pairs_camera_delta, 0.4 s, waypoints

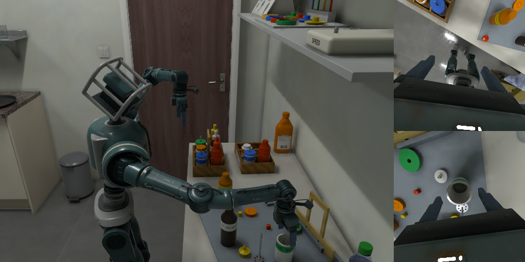R 343 396 1184, 14 89 43, 22 40 -89, 85. L -78 -60 1523, 1 91 41, 25 39 -88, 110. Base. Camera 982, -1 -91 -41

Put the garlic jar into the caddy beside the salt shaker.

R: position x=+0 y=+10 z=+6 rotation rx=-0.1 ry=+0.0 rz=+0.0 | L: position x=+0 y=+0 z=+0 | base forward=+0 left=+0 turn_left=+0.0
